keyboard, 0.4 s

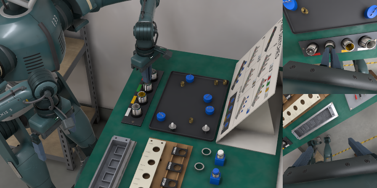R -270 954 839, 0 100 0, -57 0 -82, 110. L -29 1130 1287, 1 100 0, -62 0 -79, 7. Base. Camera 1195, -3 68 73, 100 4 0

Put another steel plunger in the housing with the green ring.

L> f9 x2
